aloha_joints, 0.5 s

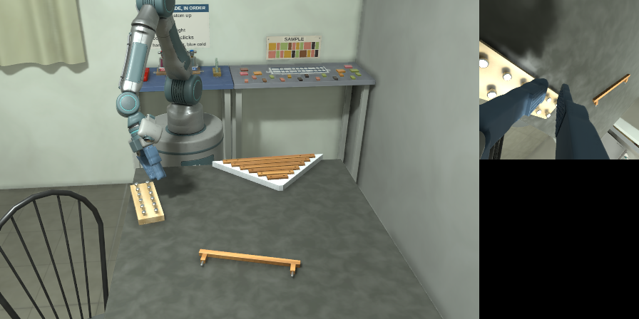R joints 44 20 125 59 35 -26, 461 -246 851, 51 20 -84, 78 31 55, 19. Torso joints 51. Base. Camera 1729 -580 1584, -80 39 -46, 44 90 0
[0.769, 0.347, 2.185, 1.038, 0.614, -0.452, 0.21, 0.051, 0.000, 0.000, 0.000]

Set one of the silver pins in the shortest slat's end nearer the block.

[0.769, 0.346, 2.186, 1.039, 0.613, -0.453, 0.21, 0.051, 0.000, -0.063, 0.045]
